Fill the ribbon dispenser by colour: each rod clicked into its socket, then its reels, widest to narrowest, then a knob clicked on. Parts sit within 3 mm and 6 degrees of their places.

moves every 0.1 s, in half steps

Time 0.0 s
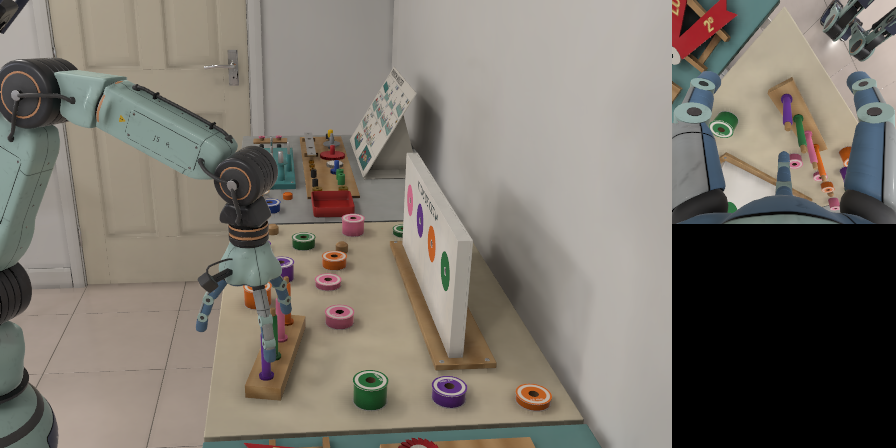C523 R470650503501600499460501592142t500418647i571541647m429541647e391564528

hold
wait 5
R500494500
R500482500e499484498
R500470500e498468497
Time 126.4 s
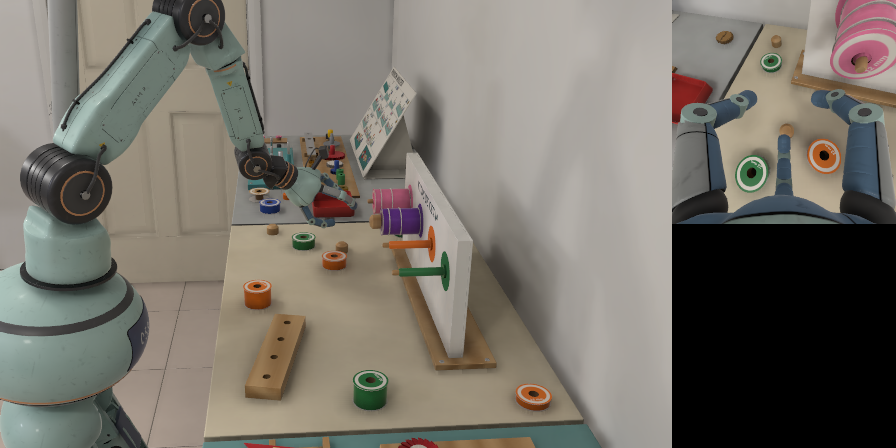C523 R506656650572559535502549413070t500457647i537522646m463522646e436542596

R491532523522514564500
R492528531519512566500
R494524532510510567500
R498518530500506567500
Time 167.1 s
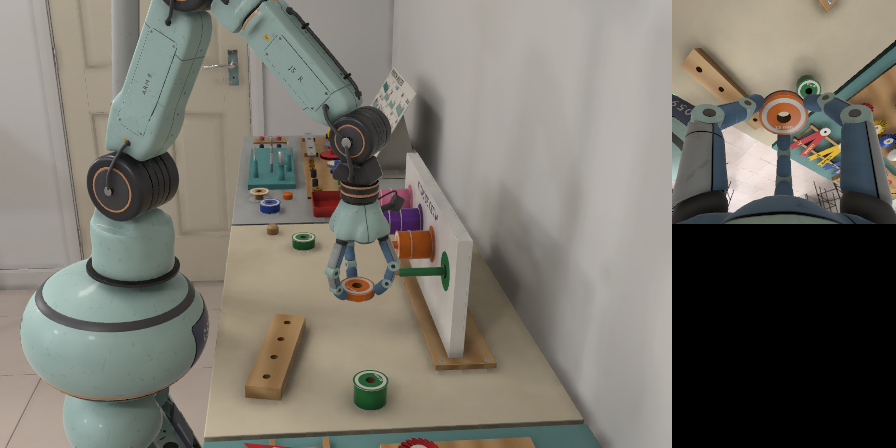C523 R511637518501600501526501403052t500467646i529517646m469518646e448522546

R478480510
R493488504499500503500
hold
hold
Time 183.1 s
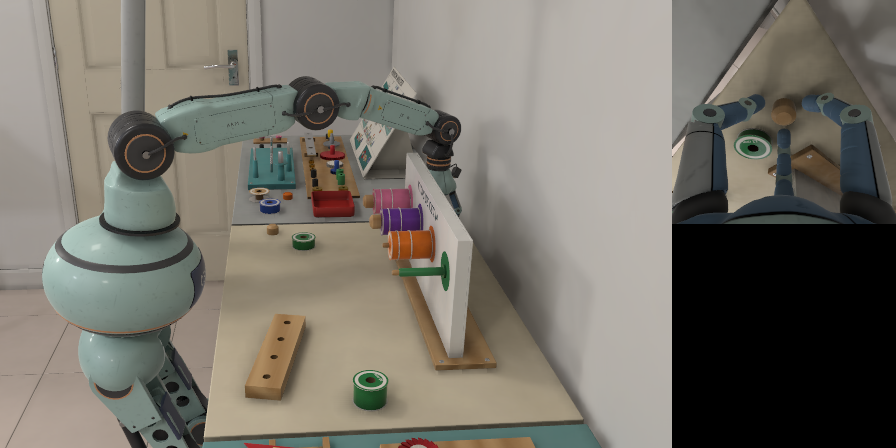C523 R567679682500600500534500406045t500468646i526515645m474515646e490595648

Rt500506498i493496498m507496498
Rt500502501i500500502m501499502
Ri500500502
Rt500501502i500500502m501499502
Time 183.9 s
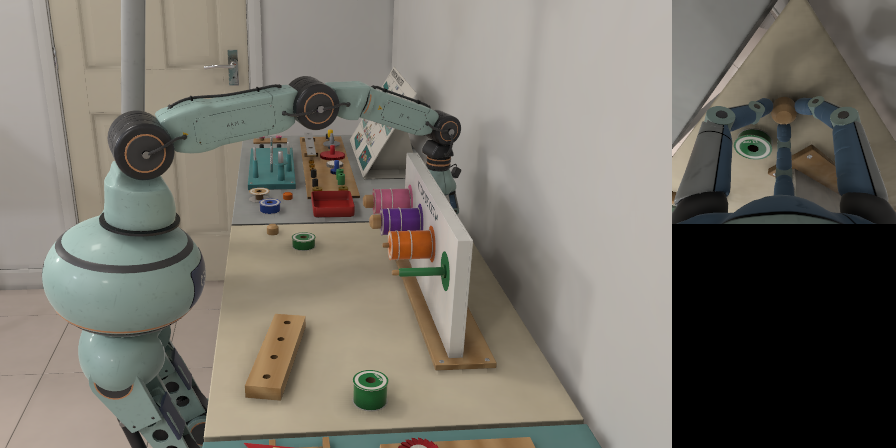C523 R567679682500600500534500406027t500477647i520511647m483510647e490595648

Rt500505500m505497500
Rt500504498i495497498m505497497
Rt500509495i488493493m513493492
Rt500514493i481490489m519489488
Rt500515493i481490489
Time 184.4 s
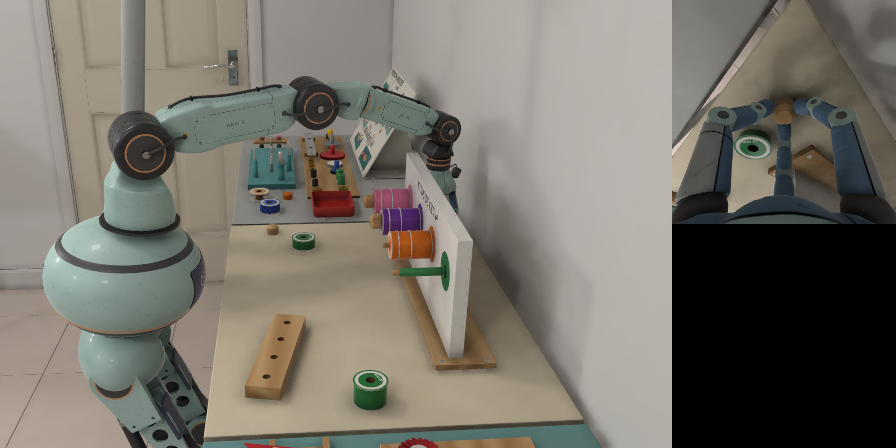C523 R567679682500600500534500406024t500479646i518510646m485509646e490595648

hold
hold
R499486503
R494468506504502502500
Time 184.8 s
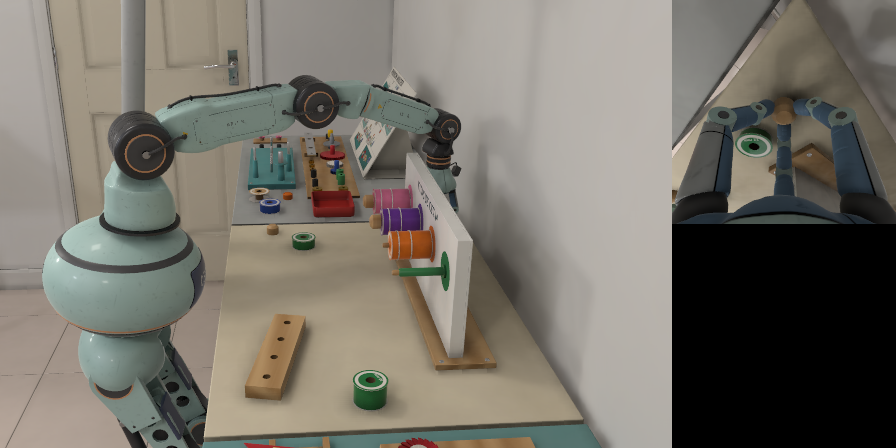C523 R567677682500600501534501406023t500479646i518510646m485509646e489594648

R480444517510508505500
R465428527517512508500
R452414529523516509500
R446410523525522513500
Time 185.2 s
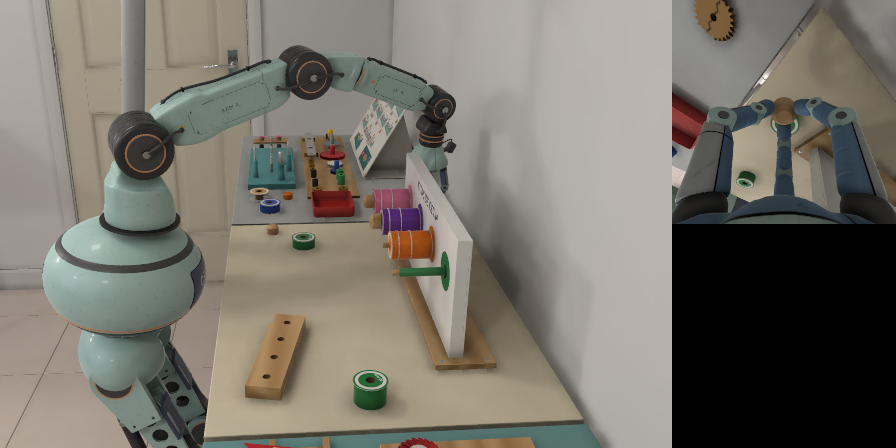C523 R558661688495599515524515404023t500479646i518510646m485509646e486578646

R441406512523526514500
R439410501520528513500
R437416491518532513500
R439426482516534514500
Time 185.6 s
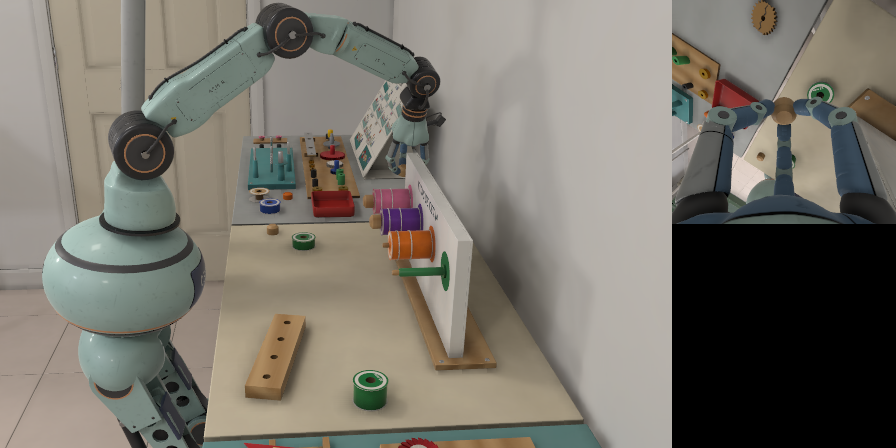C523 R545642688492595530500531405023t500479646i518510646m485509646e476555639

R441436471511534514500
R443444463509534513500
R446454456506536513500
R447462451503536512500
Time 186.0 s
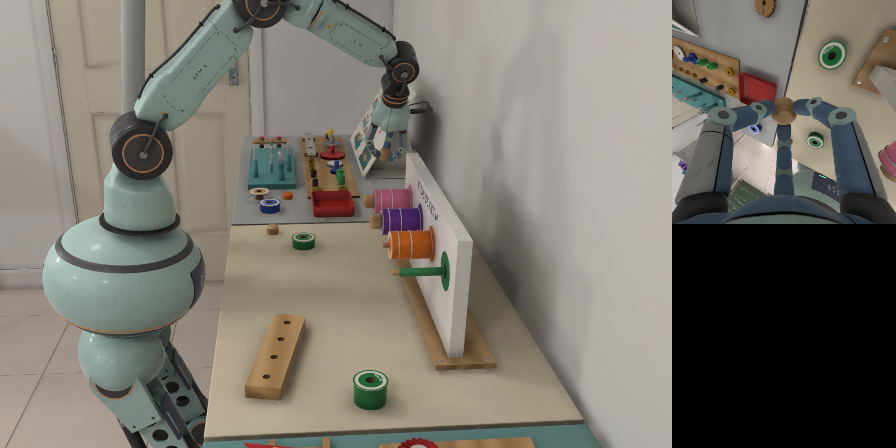C523 R532631679493592539472535411023t500479646i518510646m485509646e464539631

R449472447500536512500
R452478440498536511500
R454486437495536510500
R457494430492536510500
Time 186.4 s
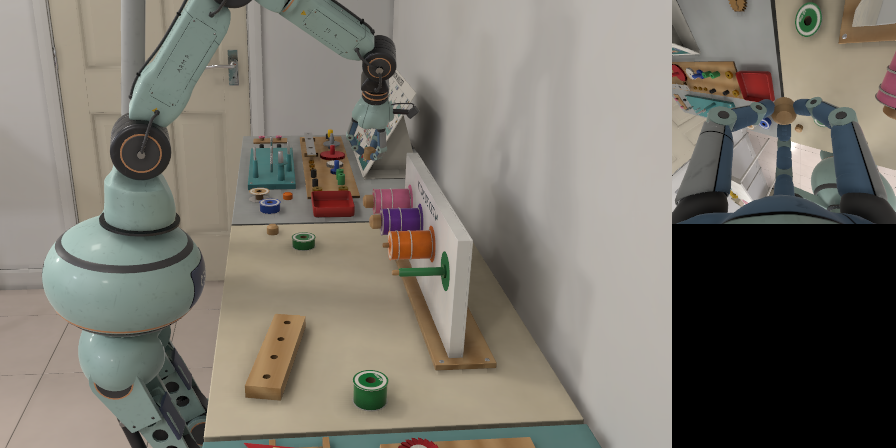C523 R522627666497592539446531422023t500479646i518510646m485509646e452529623

R460502426491534508500
R463506424490534506500
R464510418487536506500
R465516416484534505500
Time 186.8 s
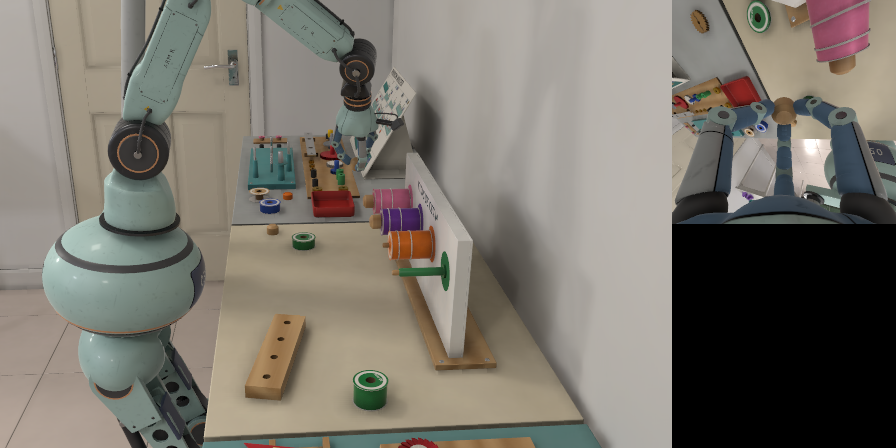C523 R514629648502595532425523437023t500479646i518510646m485509646e442523618

R469520411483534504500
R471524407481534503500
R475526402479532501500
R477528398478530500500
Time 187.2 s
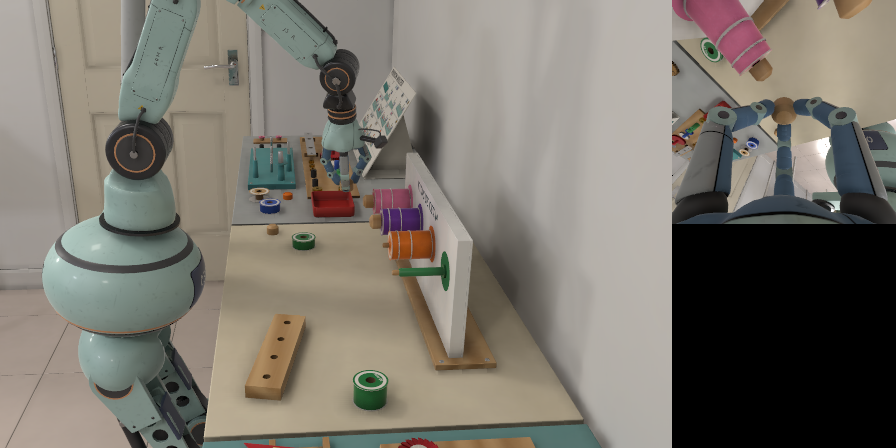C523 R508634627508598518412515456023t500479646i518510646m485509646e435520614

R481528396476526496500
R485528395476522496500
R490528395477520494500
R494528394476516492500
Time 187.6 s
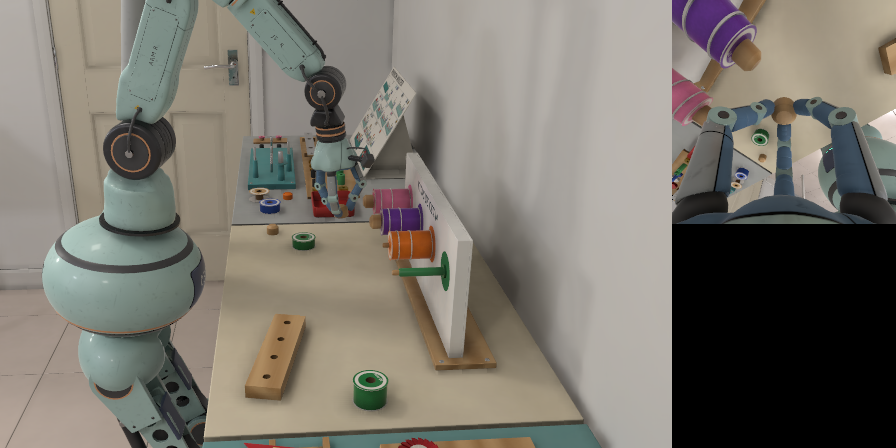C523 R506640604513599501406513469023t500479646i518510646m485509646e433520611

R497530395476512492500m517488490
R501530395476508489500
R506532394475502487500
R507536393475494487500
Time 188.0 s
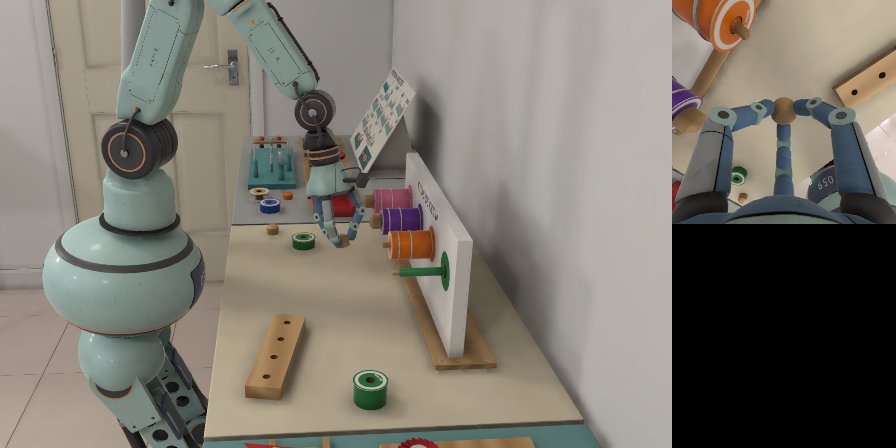C523 R506647580521596484406516471023t500479646i518510646m484509646e437521607

R515540398479486485500
R520544402479478482500
R521548422485472484500
R522548445492466484500
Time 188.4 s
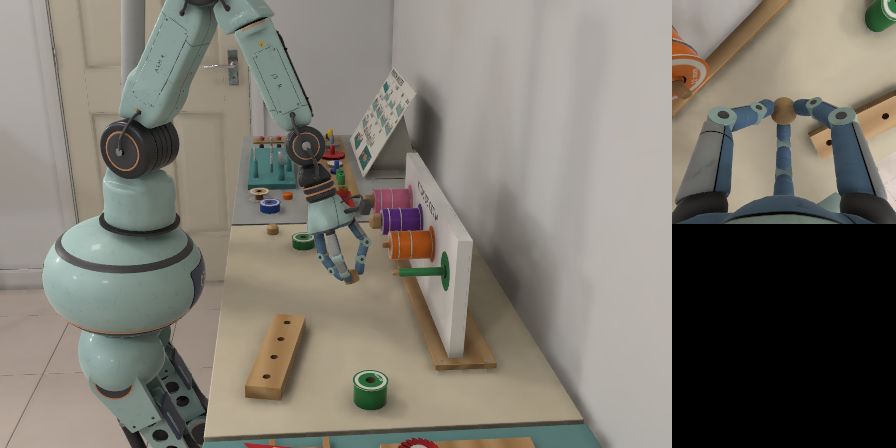C523 R510657562536591478414522454023t500479646i518510646m484509646e446526599

R519542464495464484500
R518540476496464483500
R515536493501464483500
R513536506503464482500
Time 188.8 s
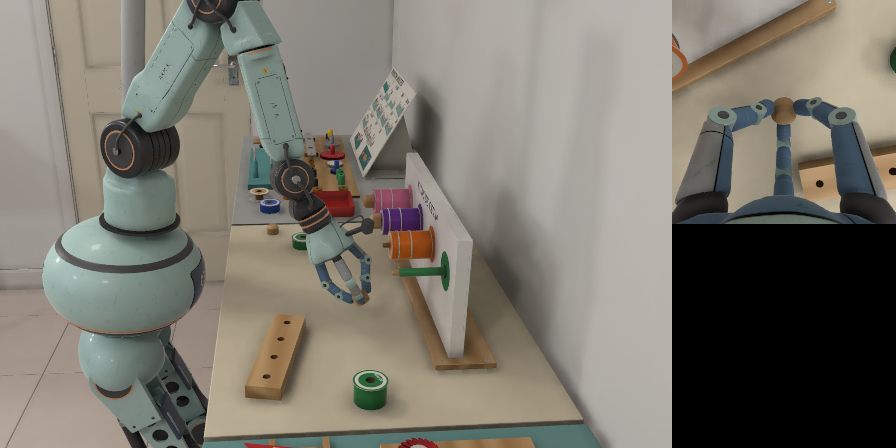C523 R514665559551585489433531433023t500479646i518510646m484509646e453532589

R510532515503466482500
R507528519503468482500
R505522523501468480500m518490490
R505516526502468477500
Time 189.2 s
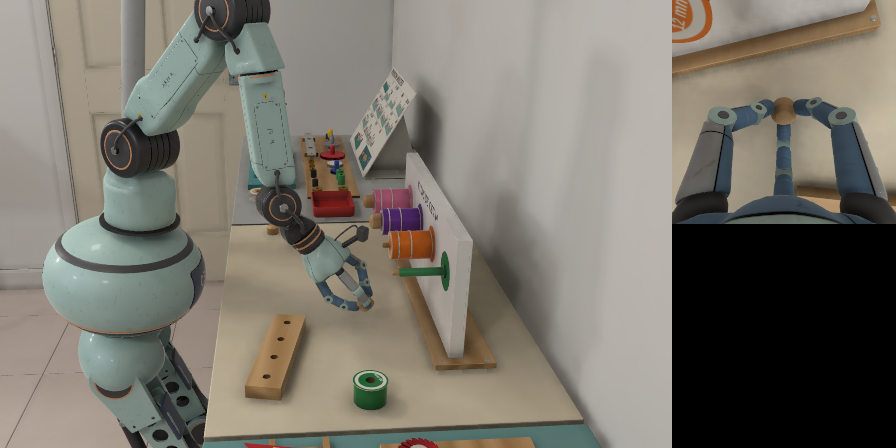C523 R516671564564577504457540419023t500479646i518510646m484509646e458539581

R503510527501470476500
R503506527501474476500
R502504518501484483500
hold
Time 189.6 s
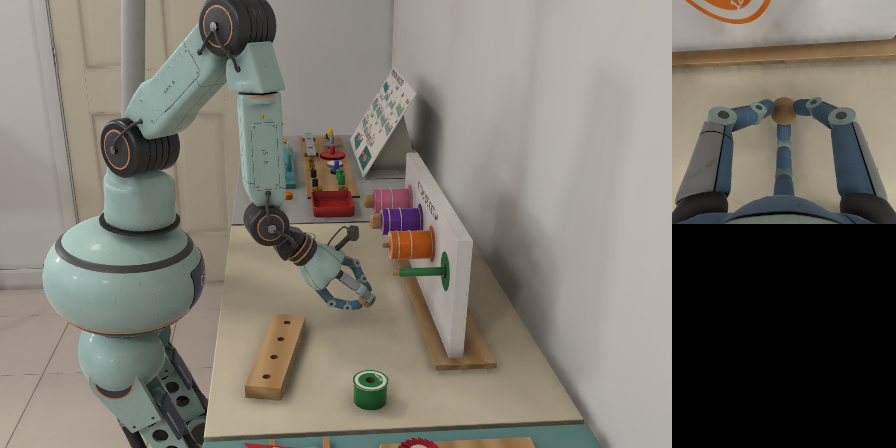C523 R517671569572567515476546414023t500479646i518510646m484509646e460545574

hold
hold
R500496512500490488500
R501492523498482475500
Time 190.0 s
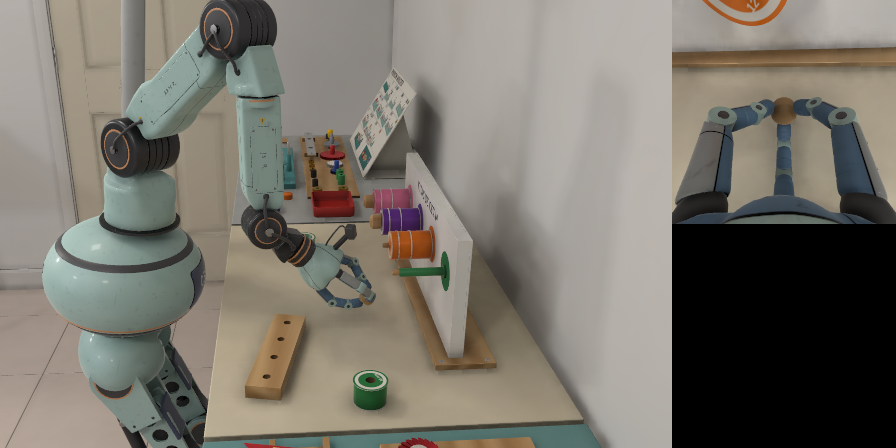C523 R517671571575563519483547413023t500479646i518510646m484509646e461546573

R500488526494480468500
R499484524493482467500
R500478522492486465500
R497474518489490464500
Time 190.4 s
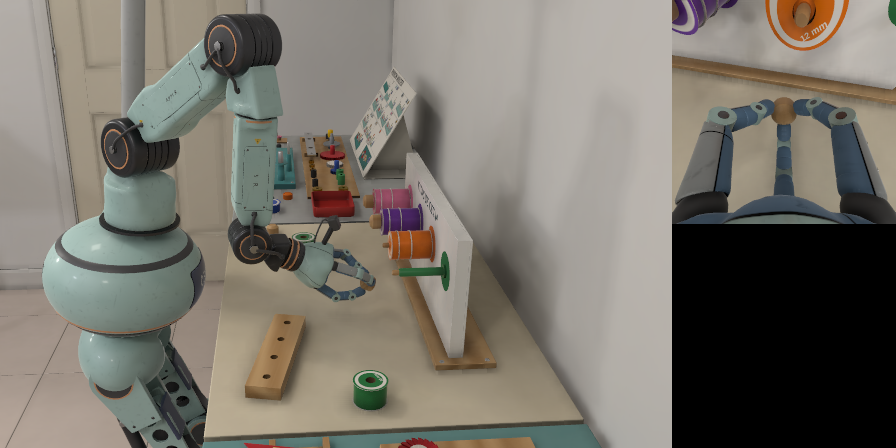C523 R517666576586544525505543410023t500479646i518510646m484509646e463552568

R496472512487492465500
R497468509485496465500
R496466505483500466500
R494464502481502467500
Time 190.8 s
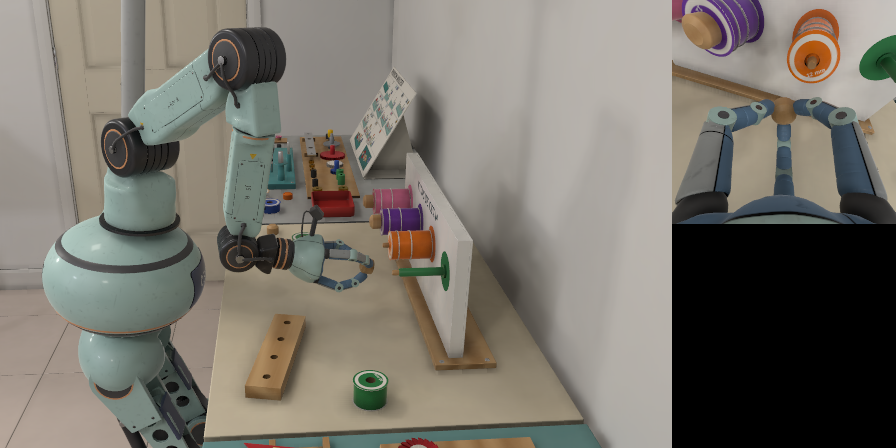C523 R516658578594523523516529405023t500479646i518510646m484509646e465557564

R492466495481506470500
R491464494477508472500
R492466491477510475500
R494468490478512476500
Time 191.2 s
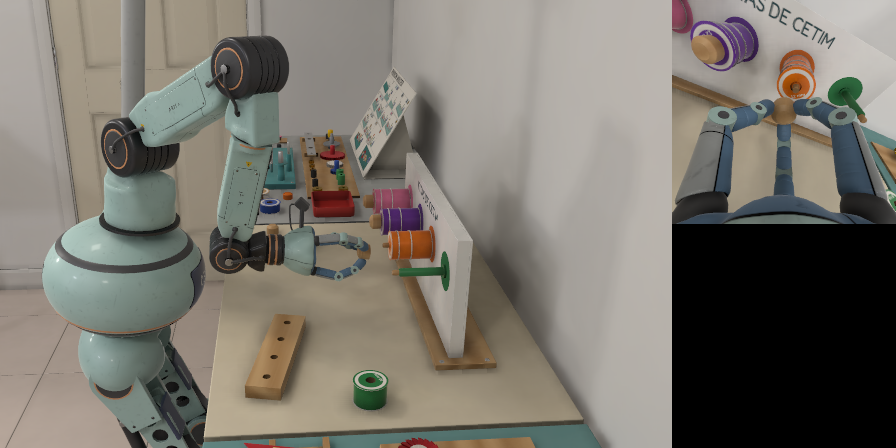C523 R515650576599507514513509401023t500479646i518510646m484509646e466560562

R500476493481512481500
R507484496487508487500
R514490500493504493500
R519496500
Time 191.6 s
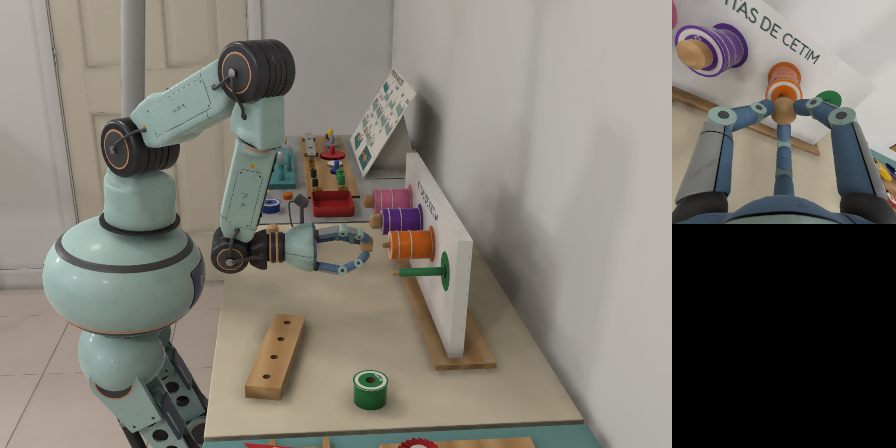C523 R517646575600499509509500400023t500479646i518510646m484509646e469562564

R513500501
hold
R500500500
hold
hold
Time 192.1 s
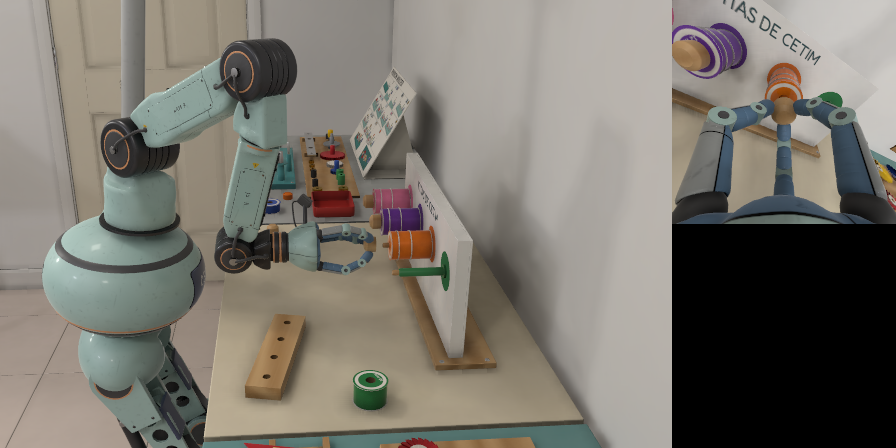C523 R518647575600499509509500400023t500479646i518510646m484509646e470562565

R507502500t500521489i474485483m526485483
R513502499t500526486i469482477m531482477
R516502499t500526485i468482476m531482476
R517500501
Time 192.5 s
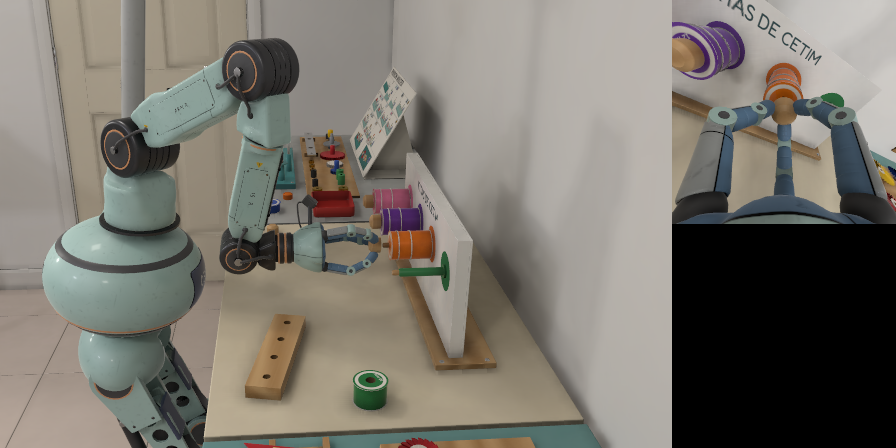C523 R521647575600499509509500400022t500480646i518510646m485509646e470562566

R518500503
R520500501
R519500500
R517500501
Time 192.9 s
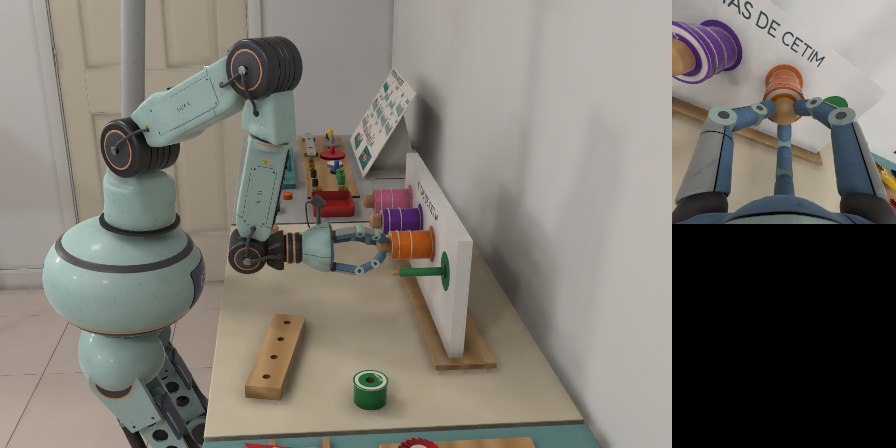C523 R524647575600499509509500400022t500480645i517510645m485509646e472561569

R514500500
R517500501
R517500501
R517500501i469482478m532481476
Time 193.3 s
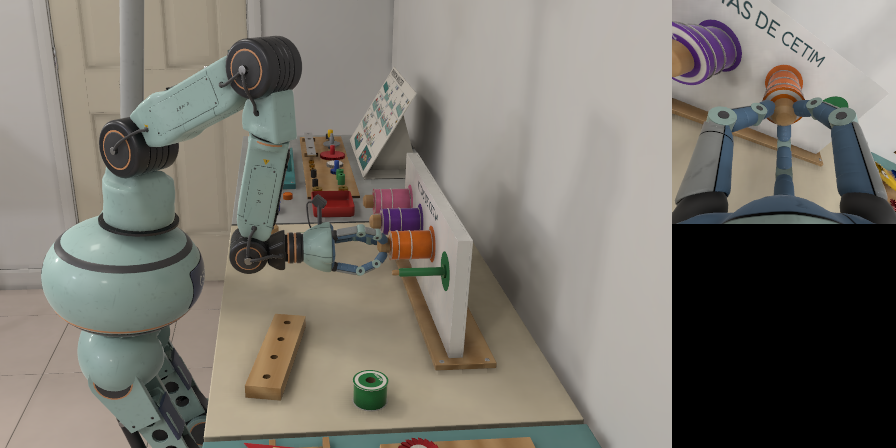C523 R525647575600499508508500400022t500480645i517510645m485509646e472561569

hold
hold
R513500501
R510500501
R504500500
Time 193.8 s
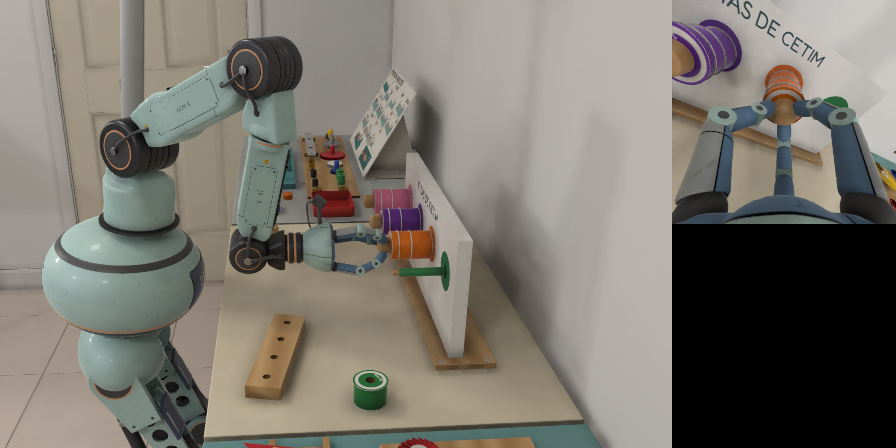C523 R525647575600499508508500400022t500480645i517510645m485509646e472561569

R500500500
R500500500
R497500499
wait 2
R500498500t500513494i483490491m518490490
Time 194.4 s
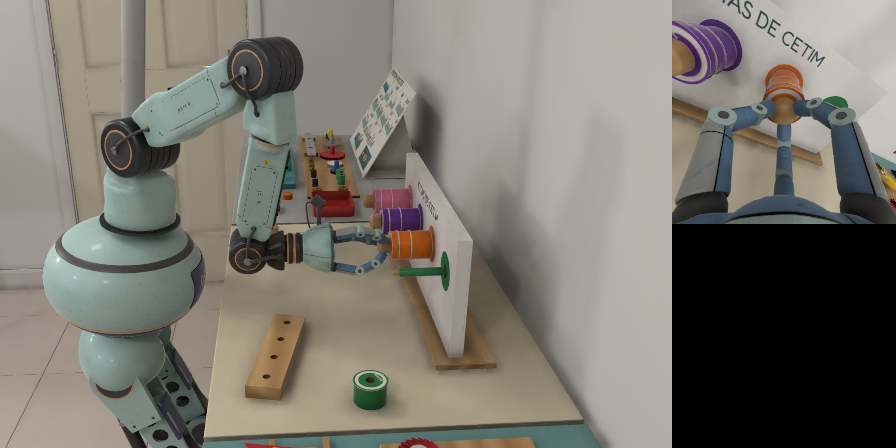C523 R524647575600499509509500400022t500480645i517510645m485509646e472562569

Rt500499500i499500500m501500500
Rt500498500i502501500m498501500
R496500500t500497500i503502500m497502500
R483500499t500490500i509505500m489506499
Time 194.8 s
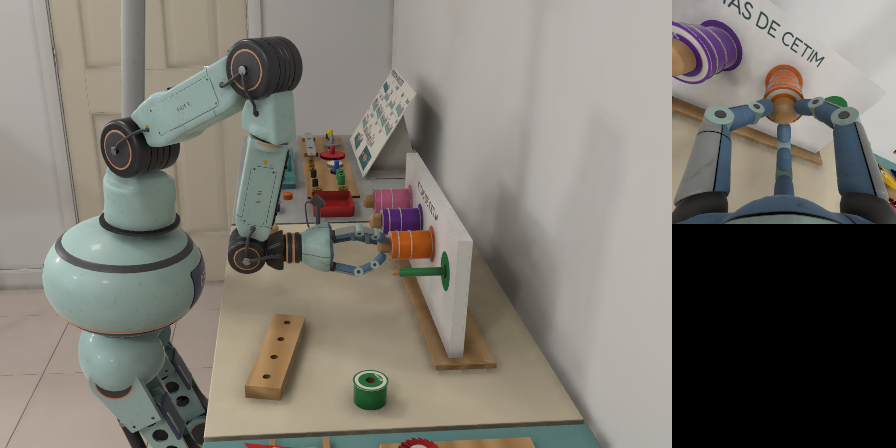C523 R523647575600499509509500400030t500476646i520512646m481511647e472561569

R469500496499500503500t500476500i520511500m477514498
R467502493497500514500t500481501i518510501m481511500
R472508487496502527500
R482518476489504543500t500497500
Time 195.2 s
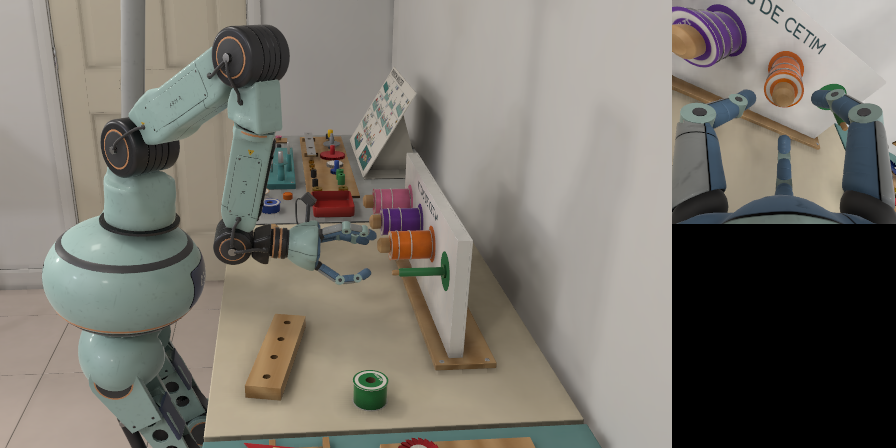C523 R517649573599514507507498400072t500456647i538522647m462522646e466556567

R485528462484508556500
R486532445480512561500
R486532430477516560500
R488530415475520561500
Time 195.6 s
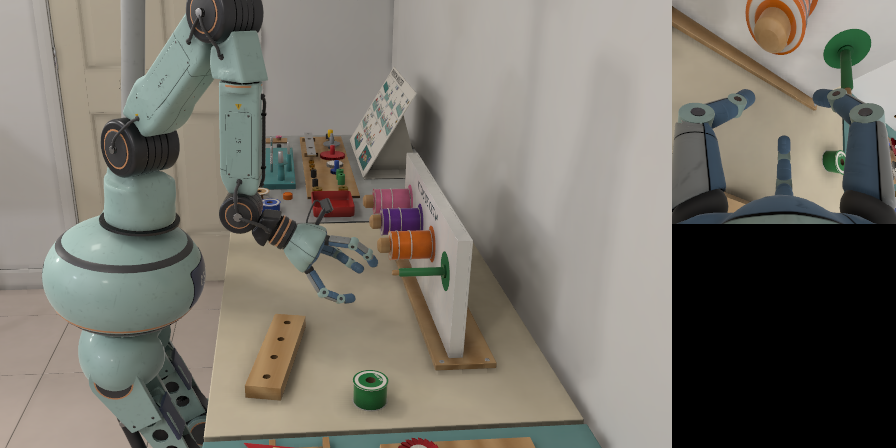C523 R514657559584554492502483401074t500455646i539522647m461523647e455539576

R492524406477520560500
R497512395477522560500
R502504392478522559500
R506498417488516548500
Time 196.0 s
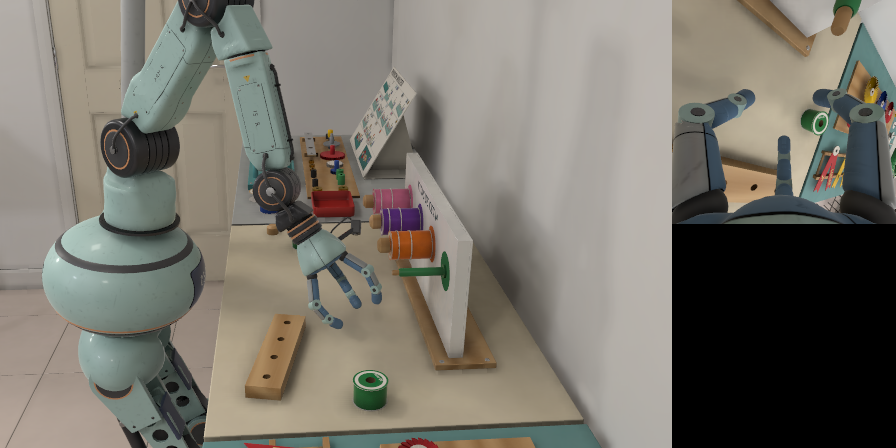C523 R513660536552580471498467405074t500455646i539522647m461523647e451533582

R511496443495510537500
R511494447495510529500
R514494451498508527500
R516494447503506531500
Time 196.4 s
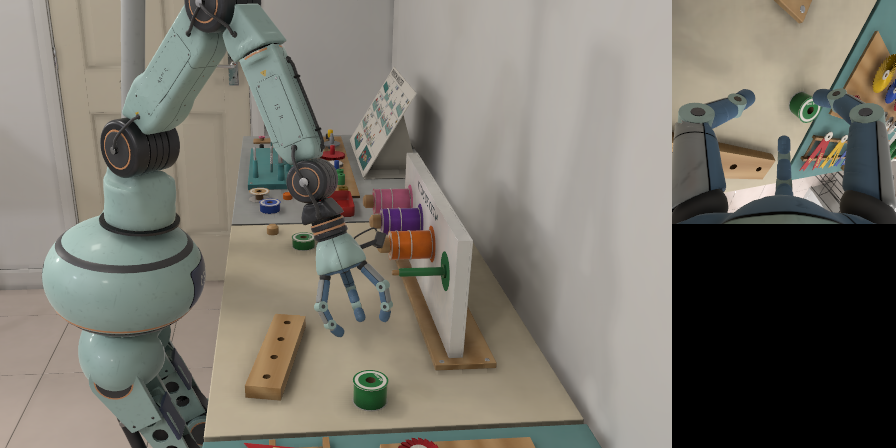C523 R515660526531589467500465406074t500455646i539522647m461523647e454536582

R524494437517504537500
R531498430526502540500
R525506424535498537500
R510512420541496526500
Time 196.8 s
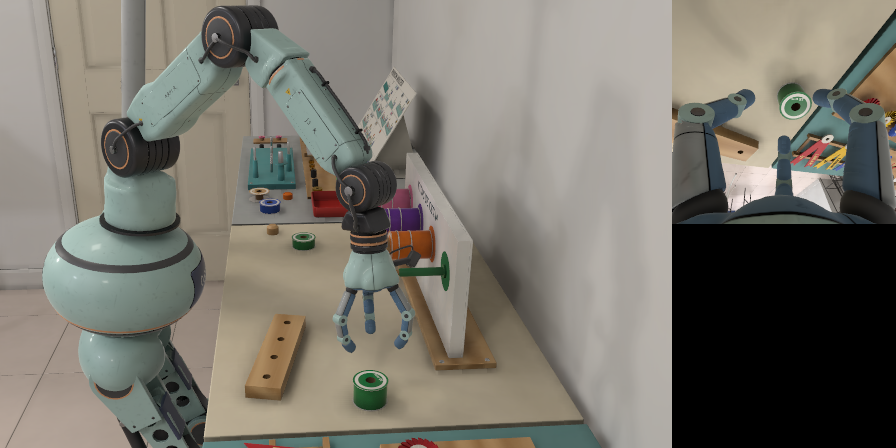C523 R519660510504599487506487401074t500455646i539522647m461523647e462549570

R497518436533496514500
R490524459519498504500
R493524481507500500500
R497520495
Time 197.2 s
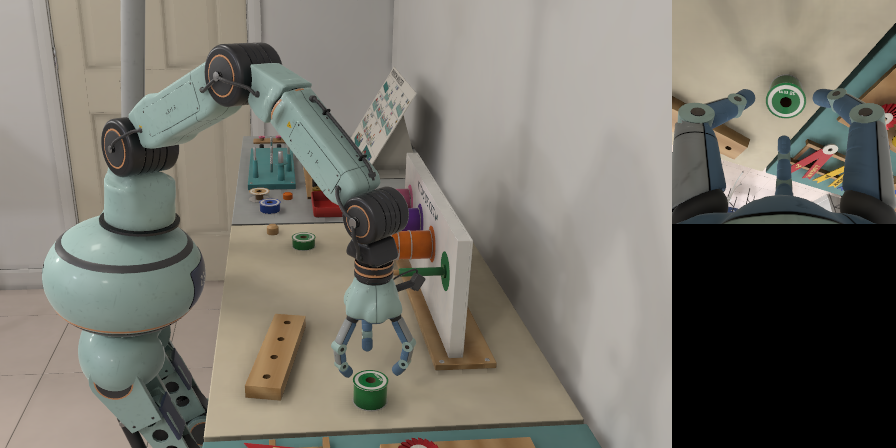C523 R518665503500600500508500400074t500455646i539522647m461523647e464562558

R500512500
hold
R500502500
hold
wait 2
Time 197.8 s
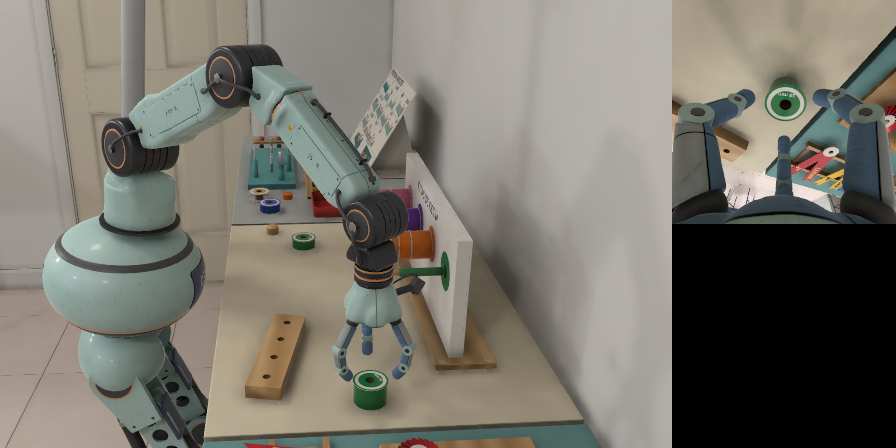C523 R518667503500600500508500400074t500455646i539522647m461523647e465563558

R502512499
R501528497
R501540497
R502542499
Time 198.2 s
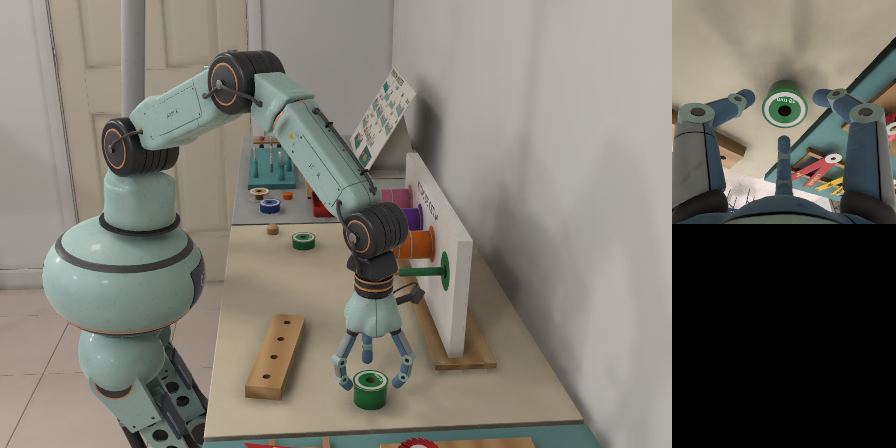C523 R518672502500600500508500400074t500455646i539522647m461523647e466566556

R500534500
R500520500500500500500
R500510500
hold
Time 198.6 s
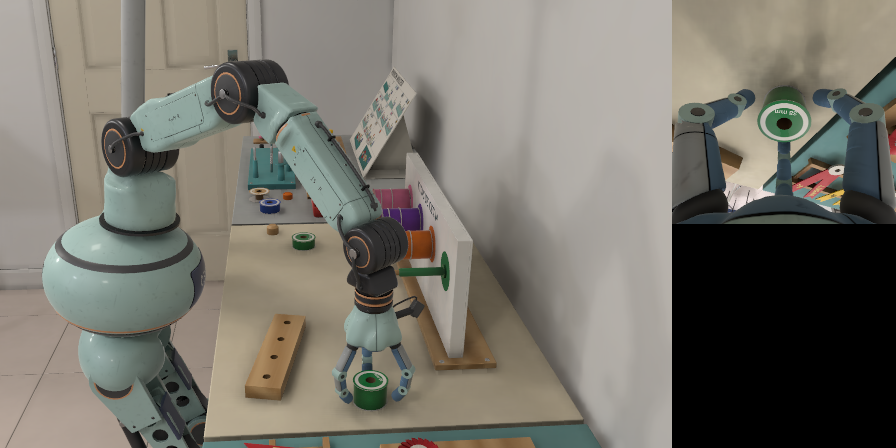C523 R518677502500600500508500400074t500455646i539522647m461523647e467569555

hold
hold
Rt500505500i496497500m504497500
hold
Rt500505500i496497500m504497500
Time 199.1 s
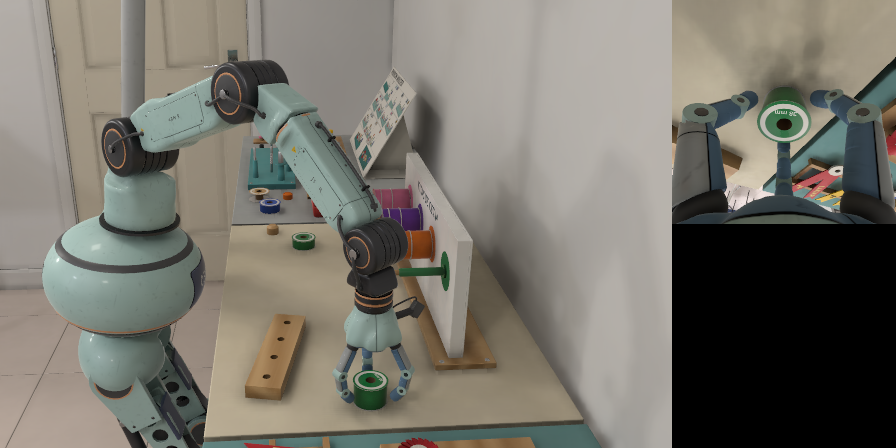C523 R518677502500600500508500400066t500459646i536520647m464521647e467569555

Rt500505500i495498500m504498500
Rt500505500i495498500m505498500
Rt500505500i495498500m505498500
Rt500505500i495497500m505497500
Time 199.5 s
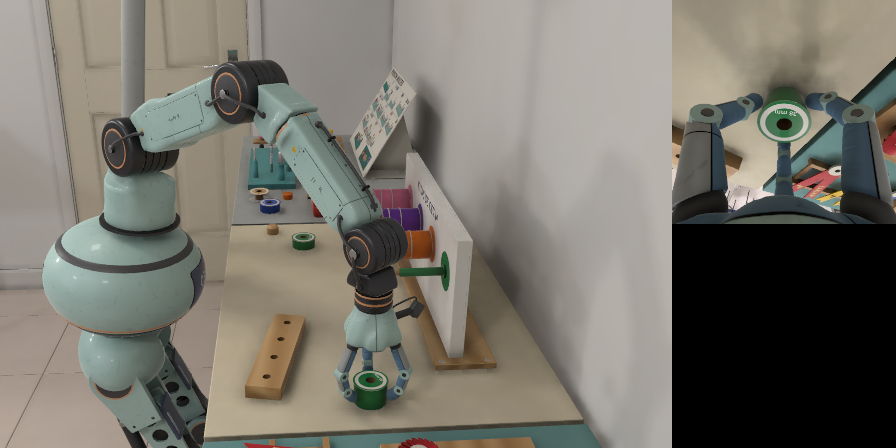C523 R518677502500600500508500400056t500465647i531518647m468518647e467569555

Rt500505500i495497500m504497500
Rt500502499i496498499m503498499
Rt500506498i491494497m509495497
Rt500511496i485491494m515491494
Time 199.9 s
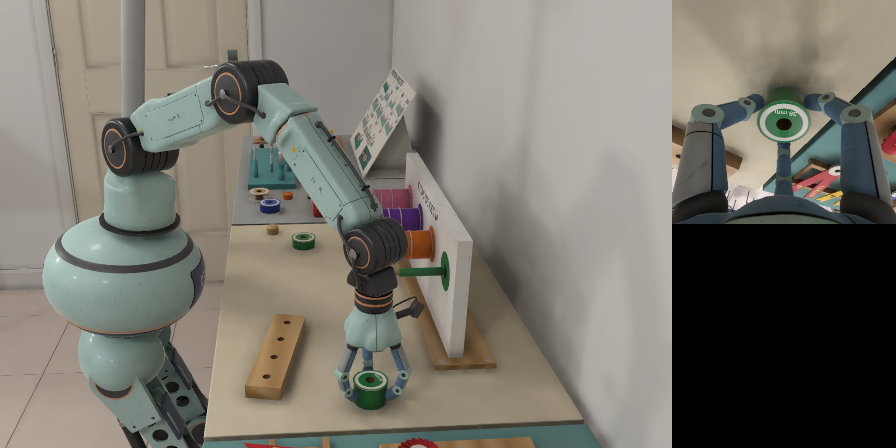C523 R518677502500600500508500400053t500466646i529517647m470517646e467569555

Rt500512496i485491494m516491494
hold
Rm515492495
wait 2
R500486500497500499500
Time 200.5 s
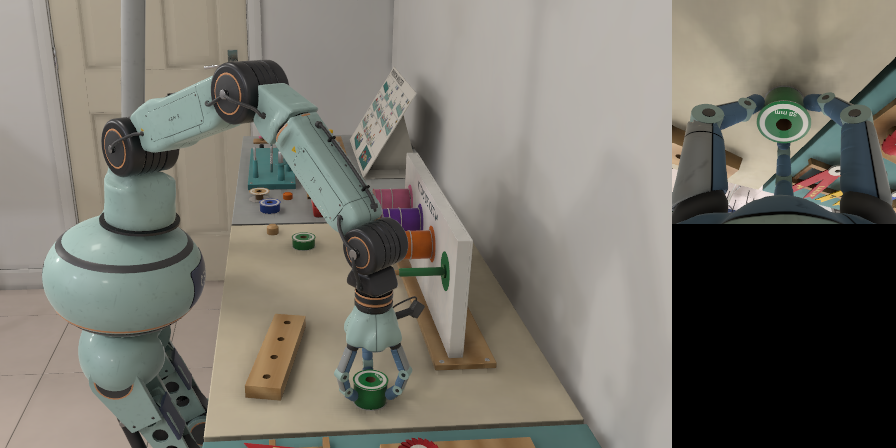C523 R518677502500600500508500400051t500467646i529517646m470517646e467569555

R498474501493500500500
R497472507478498495500
R494476513463496486500
R491474523455490474500
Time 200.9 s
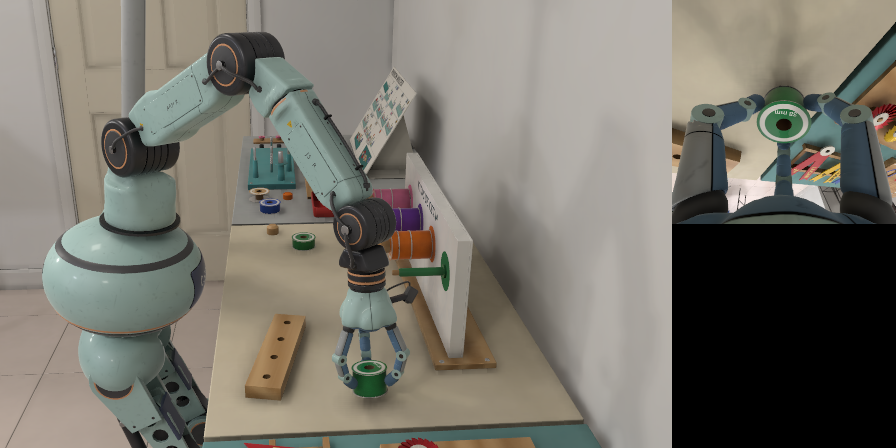C523 R517671504508598480510479403051t500467646i529517646m470517646e465558562

R489472531454486465500
R493476533467486467500
R496484531483488470500
R495488522488490474500
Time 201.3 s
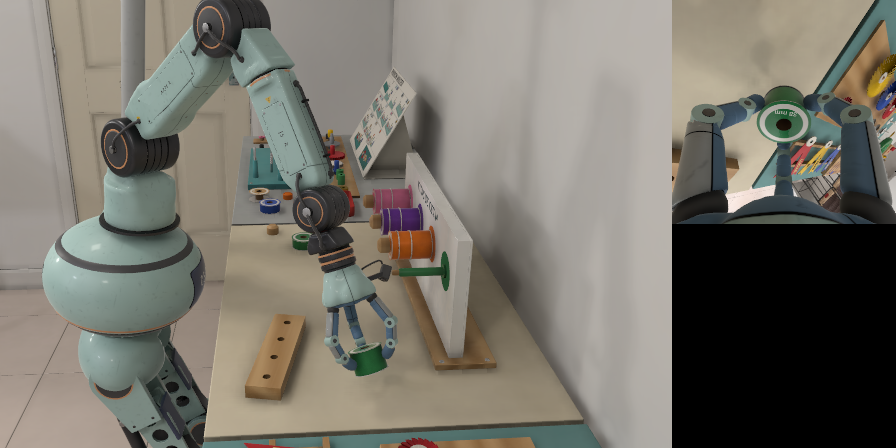C523 R516666510534586462511457410051t500467646i529517646m470517646e458545571

R496488519489488476500
R498486530493486467500
R498484544497482452500
R497482552505478442500
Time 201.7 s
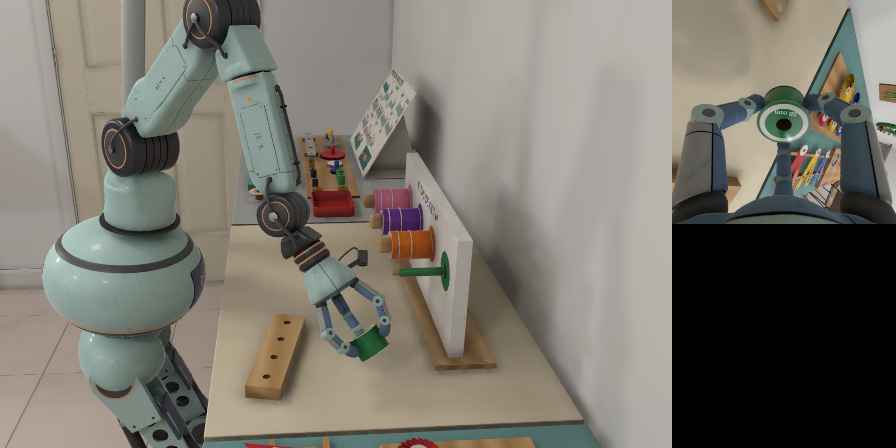C523 R517662518561571465507451413051t500467646i529517646m470517646e454541572

R499482550513478439500
R499480550520480439500
R496478550526482441500
R492476550531482442500
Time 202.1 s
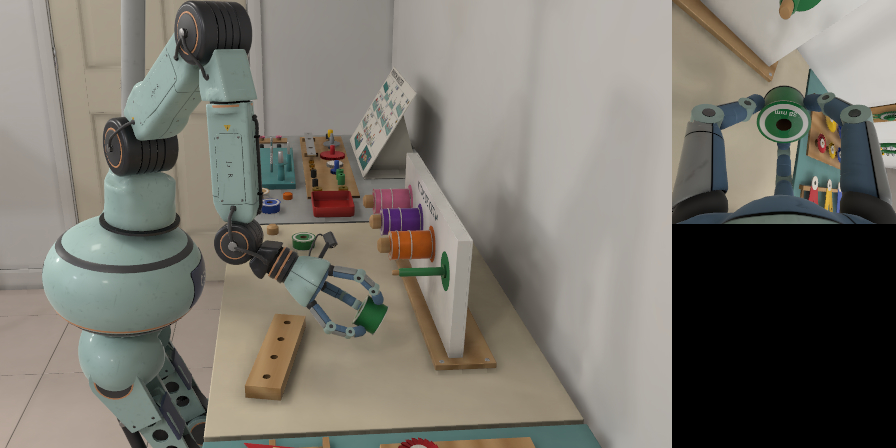C523 R517657530590541485501465406051t500467646i529517646m470517646e452546562

R489474550536484446500
R488470548538484452500
R486468549537482455500
R493474540533486462500
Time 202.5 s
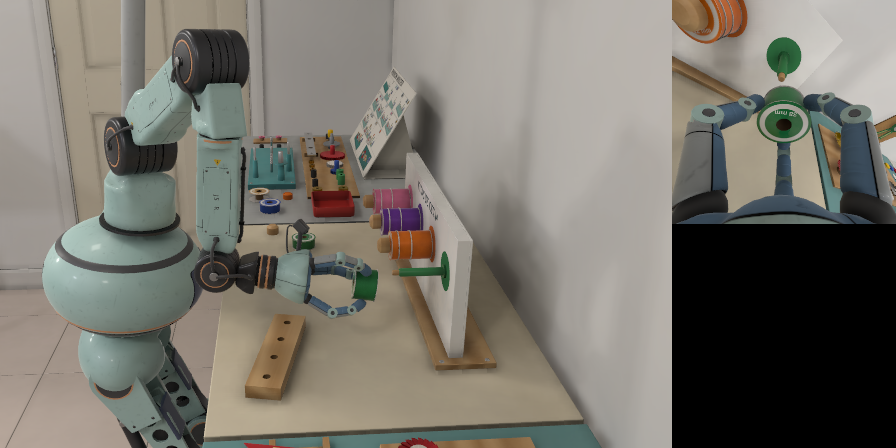C523 R514649542599510504505492400051t500467646i529517646m470517646e452556551

R506482527524490475500
R517490515512494485500
R520496509
R516500502502498499500
